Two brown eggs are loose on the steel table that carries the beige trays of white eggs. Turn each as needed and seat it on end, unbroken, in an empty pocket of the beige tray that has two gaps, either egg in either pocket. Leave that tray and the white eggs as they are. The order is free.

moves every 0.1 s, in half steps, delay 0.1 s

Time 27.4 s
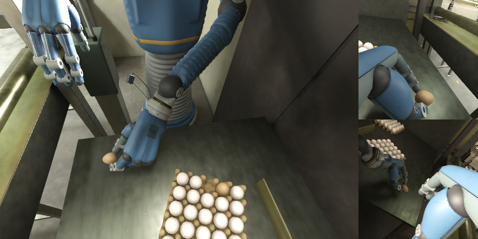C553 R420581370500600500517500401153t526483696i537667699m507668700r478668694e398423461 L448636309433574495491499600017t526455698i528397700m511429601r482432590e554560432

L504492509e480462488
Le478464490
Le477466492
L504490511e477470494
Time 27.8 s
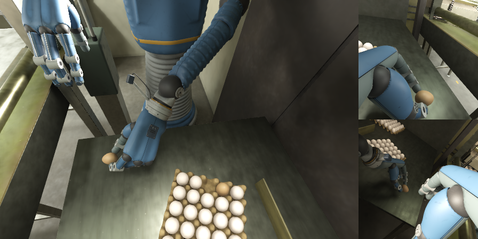C553 R420581370500600500517500401153t526483696i537667699m507668700r478668694e398423461 L448636309433574495491499600017t526455698i528397700m511429601r482432590e554553430

Le473470493
Le472474495
Le472478497
Le474484497
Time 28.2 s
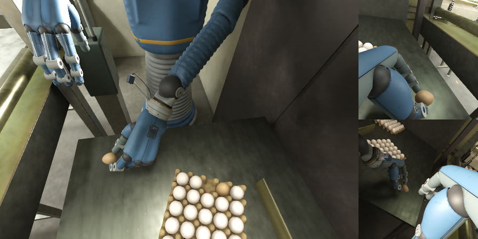C553 R420581370500600500517500401153t526483696i537667699m507668700r478668694e398423461 L448636309433574495492499600017t526455698i528397700m511429601r482432590e551546428

L502492513e474486499
Le476490500
Le476494500
Le478500500
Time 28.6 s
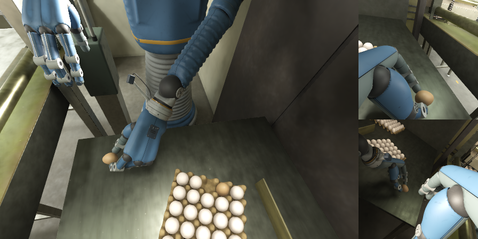C553 R420581370500600500517500401153t526483696i537667699m507668700r478668694e398423461 L448636309433574495492499600017t526455698i528397700m511429601r482432590e548541427

Le481502503
L505482515496504491500
L514466521491512480500
L526448525485522471500
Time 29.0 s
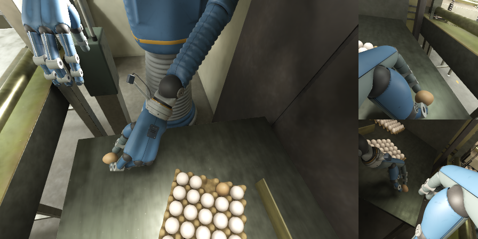C553 R420581370500600500517500401153t526483696i537667699m507668700r478668694e398423461 L449636309433574495491499600017t526455698i528397700m511429601r482432590e546537427

L533440531482526464500
L539440532483528462500
L541442530483530460500
L544448528483530460500e533452498
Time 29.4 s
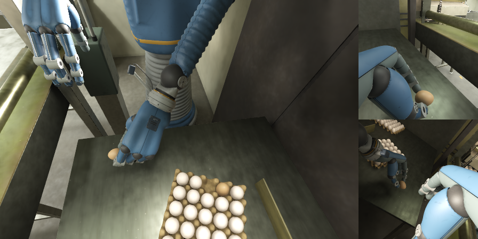C553 R420581370500600500517500401153t526483696i537667699m507668700r478668694e398423461 L454630311446584495504509600017t526455698i528397700m511429601r482432590e545521426

L546450527483530460500e535458498
L549454523483530460500t502491498m500499500r500499500e535464500
L549458521483530460500e541476499
L552462518483530460500e543484500
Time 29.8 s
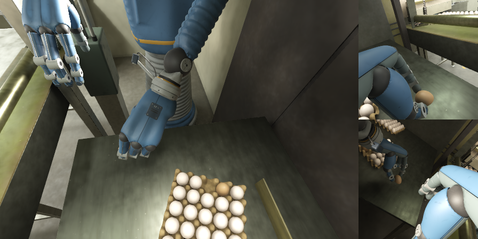C553 R420581370500600500517500401153t526483696i537667699m507668700r478668694e398423461 L463623313464593493521516596017t526455698i528397700m511429601r482432590e548508426

L552466514483530462500e543490500
L555468510483530462500
L555472508483530462500
L558474507481530462500
